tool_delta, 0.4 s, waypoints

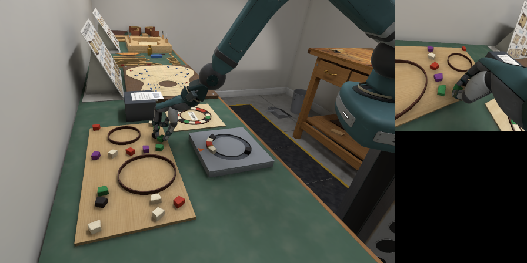R -88 391 624, -17 93 -33, -88 0 48, 5, tips 15 32 124, 15 60 126, 7 44 68. Base. Camera 429, 3 51 86, 100 -6 0

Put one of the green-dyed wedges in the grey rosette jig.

R500468466521463462495t501508498i501492498m500501497 B500500500
